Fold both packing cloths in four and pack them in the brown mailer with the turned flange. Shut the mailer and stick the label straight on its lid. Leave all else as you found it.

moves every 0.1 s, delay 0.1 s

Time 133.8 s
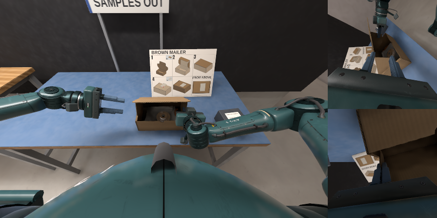C548 R525602334501544590400496503002e597559292 L458581321593534514474588461040e367539253 E500549

L510489499489504486500e504528504
L508491498489503485500e506534502
L507493498488504485500e508539501
L506493499488504485500e510539500
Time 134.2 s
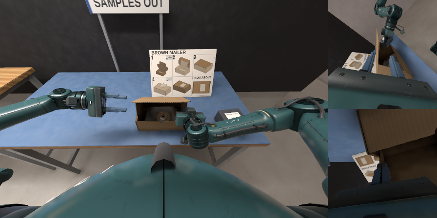C548 R525602334501544590400496503002e597560292 L462577321599515505490585448040e369550255 E500549

L506494500490503486500e510533500
L503496500e506518500
L501498500498500497500
hold
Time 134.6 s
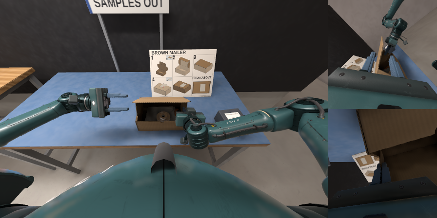C548 R525603334501544590400496503002e597560292 L463575321600500500500579439040e372563256 E500549

L500500500500500500500
L504500500
L512499500e504508503
L520499500e507514504
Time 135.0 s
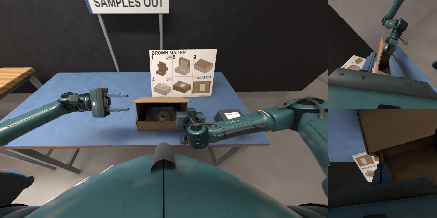C548 R525602334501544590400496503002e597560292 L465575321600500500500579438040e372563256 E500549

L523499500500499500500e509516505
L520499500499499500460e508513504
L511499500
L503500501500499500500
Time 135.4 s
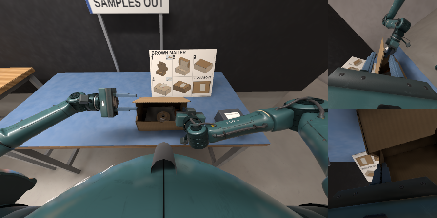C548 R525603334501544590400496503002e597560292 L473575320600500501501578438034e376569257 E500549

L500500501
hold
hold
hold
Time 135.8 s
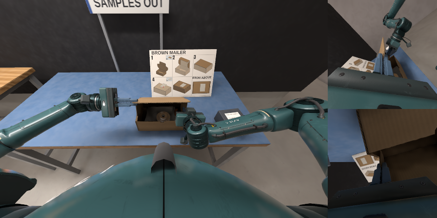C548 R525603334501544590400496503002e597560292 L473575321600500502501579438003e376570257 E500549

hold
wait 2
R500500500500501500520
hold
R500500500
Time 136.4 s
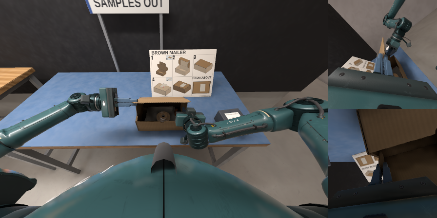C548 R525603334501544590400496503010e597560292 L473575321600500502501579438002e376570257 E500549

hold
hold
hold
R500497494500500500508
R500489477
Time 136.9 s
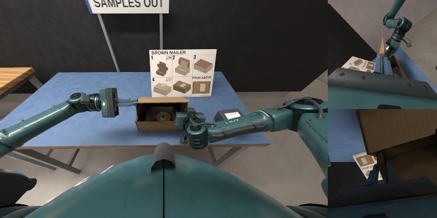C548 R525603334502544590400496504022e597560292 L473575321600500502501579438002e376570257 E500549

R507488468500500500540
R524498478500500500540e523497484
R540509494501500500540e538489473
R547510503501500500540e544484465
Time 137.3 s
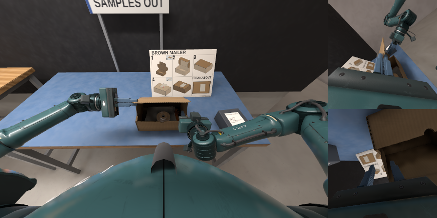C548 R529600325501544590400496503048e601560289 L473575321600500502501579438002e376570258 E500549

R541502510498497498540e541477464 L500501499501500500500
R527488521494490495540e534464469 L500502498505500500500
R514476530490484492533 L500504497510501500500e503510496
R507470532488481489500 L500507496515501501500e506518493
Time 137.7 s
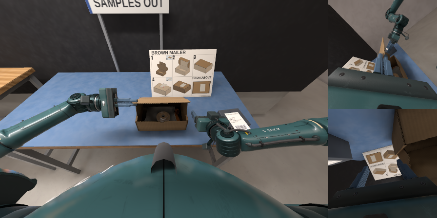C548 R545600329497547588400499498084e618550275 L473575320600500502501580441002e376570257 E500549

R505468532487479489500 L501509495521500500500e510524489
R504468532487479489500 L501512495526500500500e512526488
R504468532487479489500 L500513496528500500500e511522490
R504469531487479489500 L500514498530500500500
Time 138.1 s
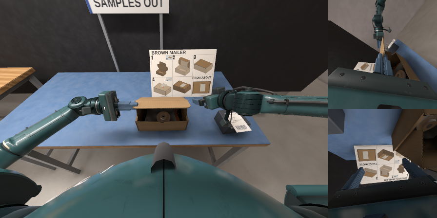C548 R548588343483564575406511469108e623533269 L473579318600500502501594465002e379578253 E500549

R498471527487479489500 L500514499531500500500
R481480516487479489500 L500515500532500500500
R464490504487478489500 L500515502532500500500
R454500493486478489500 L500515504532500501500
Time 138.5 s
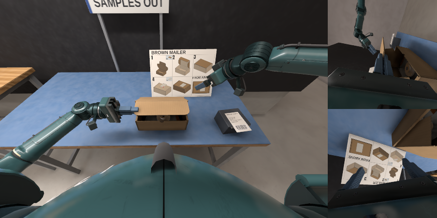C548 R547576354474580554422516440108e616520275 L473584317600500502500600507002e383585250 E500549

R452505487486479488500 L500514505532500501500
R451507485487479488500 L500513506531500500500
R452506485487479489500e454493531 L500512507530500500500e512510502
R453506485487479489500e450495529 L500511508529500500500
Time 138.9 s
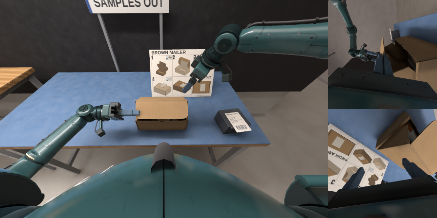C548 R527577350475592529447512416108e601515289 L473590319600500502499587550002e389592249 E500549

R454506486487479489500e445498527 L500509509527500500500
R454505486487478489500 L500508508523500500500
R457504486487478488500 L500506508520500500500
R465504488487479488500 L500504506517500500500
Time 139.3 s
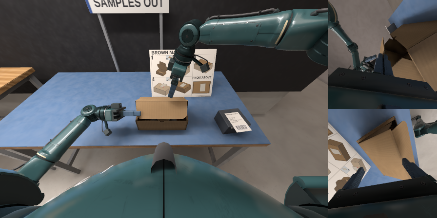C548 R508579344485599504477500403108e578514301 L473594323600500501499562578002e394595251 E500549

R476503491488482490500 L500503505513500500500
R488502495493489495500
hold
L500499500501500500500
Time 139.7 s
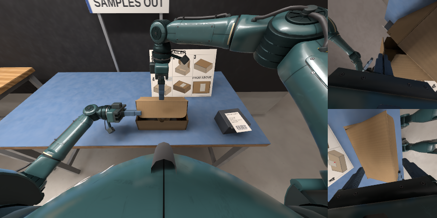C548 R497580340500599485501485401108e559518305 L473596325600500501499548588002e396597252 E500549

hold
R500503500
R500515497501501500500
R501528494e504508502
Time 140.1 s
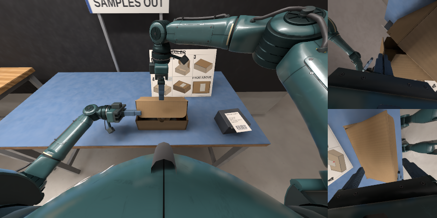C548 R497580340500599486501486401108e559518305 L473596325600500501499548588002e396597252 E500549

R501533493501500500500
R501531493501500500500
R501525494502501500500
R501519496501501500493
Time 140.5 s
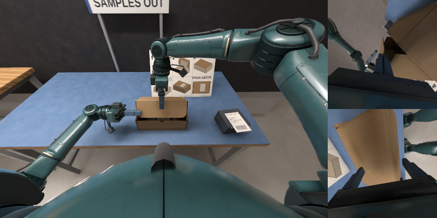C548 R497593337500599487501487401108e560523306 L473596325600500501499548588002e396597252 E500549

R500511499498500500500
R499506500495500500500
R499505499
L500500500501500500512
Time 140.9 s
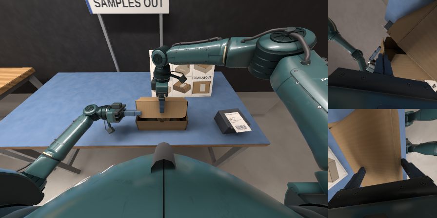C548 R497597337500599486500486401101e560526307 L473596325600500501499548588002e396597252 E500549

hold
hold
hold
hold
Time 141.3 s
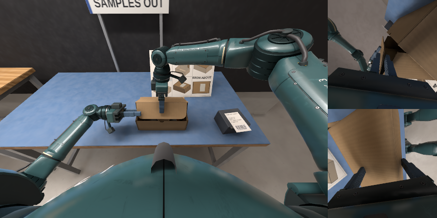C548 R497598337500599485500485401102e560526307 L473596325600500501499547588014e396597252 E500549

hold
R500504500499499500492 L497500501
R500506501501499500500 L486500501
R500508502503500500486 L475500501500500500516
R501508502503500500500 L466500500
R505509503502499499500 L464500501
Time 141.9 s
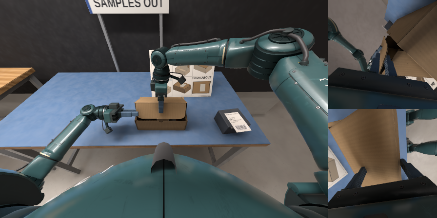C548 R496598337499599489499489401095e560525307 L469596324600500501500547589019e395596251 E500549

R507508503 L475500501
L492501500
hold
hold
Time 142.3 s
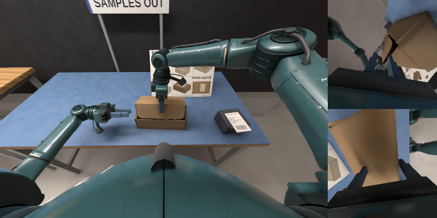C548 R497599338499600492500492400089e561525307 L460596324600500501499546589030e392594250 E500549

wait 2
R502504501499499499495 L499499501501501507500
R502505502 L498497500503503513500
R501508499502500500500e501496499 L496493500504504516500
R501511498507500500500e503495499 L496492499503504517500
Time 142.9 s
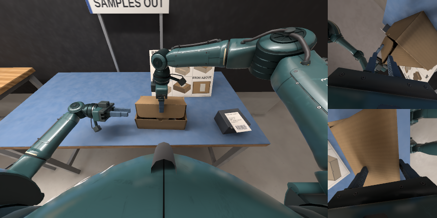C548 R497599338500600493500493400086e561525307 L459595324600509500497544590030e390592251 E500549

R502513497508500499500 L495490500503504517500e484477511
R502512497508500499500 L494490501504504517500
R501511497506500500500 L494489502504504516500
R501509498505500500500 L495490503504504516500
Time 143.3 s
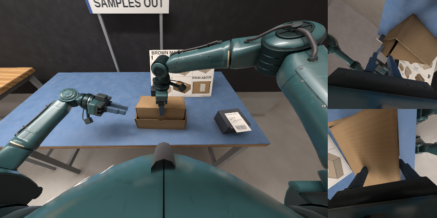C548 R497603337500600505500505400086e562523306 L457591324594533495492538592030e383583256 E500549

R501506498 L495490504504504517500
R501503498499500499524 L495490506504504517500
R501502492496500499500 L496490508504504516500
R501502487494500499500 L497491509504504516500
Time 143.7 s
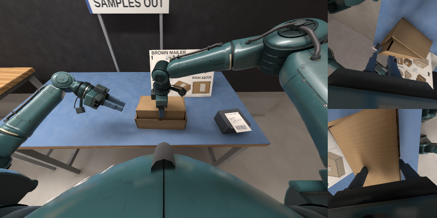C548 R497605336500599511500511401088e563522306 L455587326584554492489530595030e382576262 E500549

R501504487493500500500 L498492510503504516500
R501508490493499500500 L498493511503504516500
R501510493494499500500 L499495513504504516500
R500511495494500500500 L499496514504504516500
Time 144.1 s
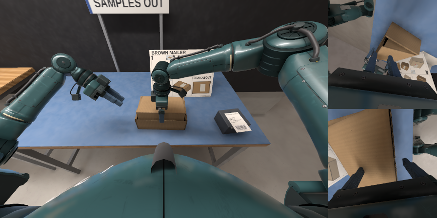C548 R497606332500600504500504400110e563524306 L454583329568572491489523597030e384570272 E500549

R500510496495501500500 L500496514504504516500
R500510497496500500500 L500497515504504517500
R500510497497500500500 L500498515504504517500
R500510498 L500498515504504516500e513481521
